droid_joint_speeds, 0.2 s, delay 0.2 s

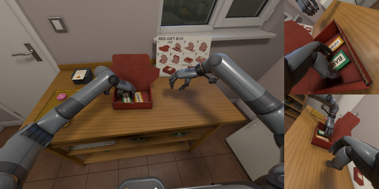R joints 26 63 -14 107 99 -70 -37, 564 -236 984, 6 16 -99, 39 91 17, 30, tips 17 24 124, 26 70 125, 6 70 124, -15 71 121. L joints 42 37 -40 96 69 -70 -35, 602 63 887, 13 7 -99, -17 98 5, 64, tips 17 -7 124, 27 -88 125, 6 -87 125, -16 -86 121. Torso joints 649. Base. Head -4 47. Camera 130 -6 1404, 68 -5 -73, -7 -100 0

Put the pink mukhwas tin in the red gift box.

[0.01, 0.00, -0.01, 0.01, -0.01, 0.00, 0.02, 0.69, 0.000, 0.000, 0.000, 0.000, 0.000, 0.000, 0.000, 0.000, 0.000, 0.000, 0.000, 0.000, 0.00, 0.31, 0.31, 0.32, 0.21, -0.26, 0.17, 0.30, 0.001, 0.008, 0.000, 0.000, -0.010, 0.000, 0.000, -0.009, 0.000, 0.000, 0.000, 0.000, 0.000, 0.000, 0.000, 0.00, 0.00, 0.00]
